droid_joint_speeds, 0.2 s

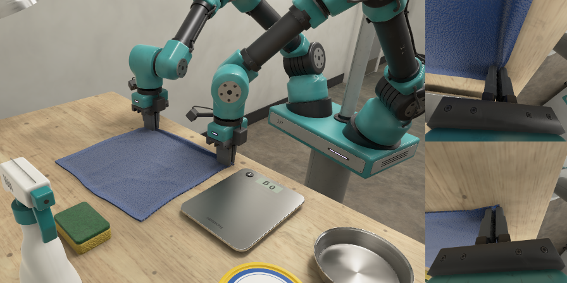R joints -13 50 84 -25 54 -78, 714 -139 915, 0 0 -100, -96 -29 0, 5. L joints -16 42 102 -28 45 -36, 633 129 916, 0 0 -100, -96 -29 0, 5. Camera 1074 715 1358, -49 -73 -48, -84 55 4

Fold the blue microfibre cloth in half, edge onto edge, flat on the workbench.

[0.01, 0.01, -0.02, 0.02, -0.01, -0.02, 0.95, 0.01, 0.01, -0.02, 0.00, 0.00, -0.01, 0.95]
